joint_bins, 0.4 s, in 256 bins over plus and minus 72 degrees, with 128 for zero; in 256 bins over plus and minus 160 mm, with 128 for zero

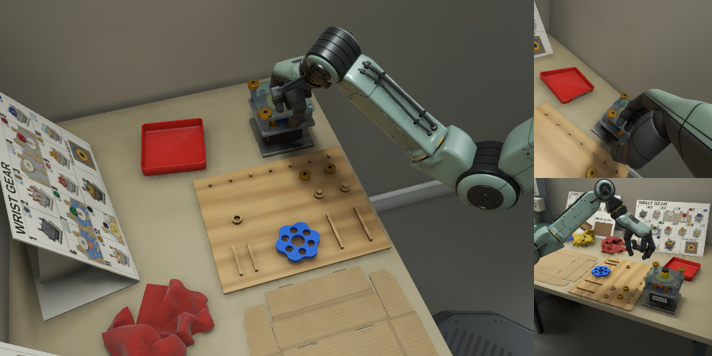R joints -7 20 105 -25 -96 35, 662 1 1004, 0 0 -100, 80 -60 0, 37, tips 19 28 148, 31 84 150, 8 84 150, -13 49 79. Torso joints 720. Base. Camera 263 716 1786, 34 -53 -77, -85 -52 -2

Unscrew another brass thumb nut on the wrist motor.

125 140 108 114 122 156 81 128 128 128 128 128 128 128 128 128 128 128 128 128 128 128 128
